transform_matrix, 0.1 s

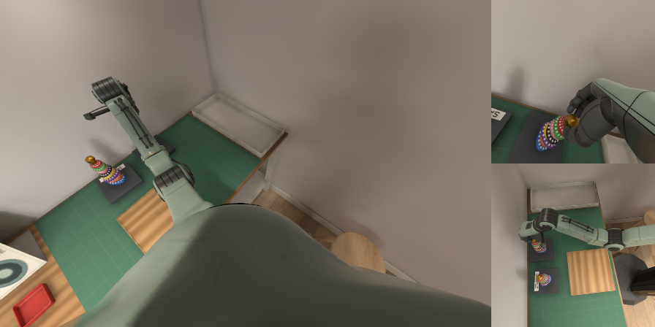R 721 408 217, 1 -1 -100, 89 45 0, 30, tips 19 31 149, 31 80 150, 8 80 150, -13 49 75. Base. Camera 99 -9 780, 53 -7 -84, -13 -99 0
matrix: -0.451 0.892 0.009 0.721 0.892 0.451 -0.008 0.408 -0.011 0.004 -1.000 0.217; gripper: 0.030; thumb: 0.019 0.031 0.149; index: 0.031 0.080 0.150; middle: 0.008 0.080 0.150; ring: -0.013 0.049 0.075
base: 0.000 0.000 0.000

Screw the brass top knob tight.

matrix: -0.717 0.697 0.002 0.722 0.697 0.717 0.004 0.407 0.001 0.004 -1.000 0.217; ring: -0.013 0.048 0.079
